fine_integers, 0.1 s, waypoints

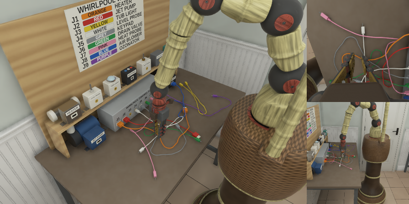R 468 190 926, 1 -1 -100, 100 -9 1, 23. Base. Camera -1 813 1777, 48 -60 -64, -78 -62 -1
46824,18978,92585,23092,21130,11,2264,0,0,0

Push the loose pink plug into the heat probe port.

45128,21638,92596,21027,23305,16,2266,18,1,6
